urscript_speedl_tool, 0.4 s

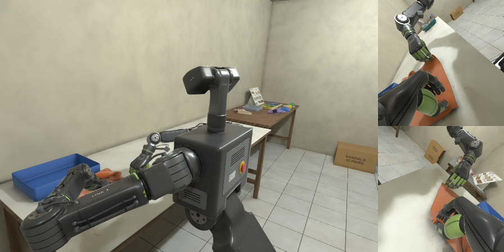R -213 586 1039, -4 100 -6, -49 -7 -87, 2, tips 16 41 123, 21 58 125, 4 57 125, -13 54 122, -28 56 109. L -307 591 841, 2 100 6, -42 6 -91, 21, tips 15 -29 124, 21 -65 125, 4 -65 125, -13 -65 122, -27 -67 109. Base. Camera 1438, 1 27 96, 100 -5 0

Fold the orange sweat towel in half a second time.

speedl(in_tool([0.001, 0.013, 0.004, 0.00, 0.00, 0.00]), a=5) # right
rq_move(255) # right
set_thumb([0.000, 0.000, 0.000]) # right
set_index([0.000, 0.000, 0.000]) # right
set_middle([0.000, 0.000, 0.000]) # right
set_ring([0.000, 0.000, 0.000]) # right
set_little([0.000, 0.000, 0.000]) # right
speedl(in_tool([-0.005, 0.008, 0.013, -0.03, 0.00, 0.05]), a=5) # left
rq_move(149) # left
set_thumb([0.002, 0.017, 0.000]) # left
set_index([0.000, -0.019, 0.000]) # left
set_middle([0.000, -0.019, 0.000]) # left
set_ring([0.000, -0.016, 0.001]) # left
set_little([-0.002, -0.022, 0.000]) # left
set_base([0.000, 0.000, 0.000])
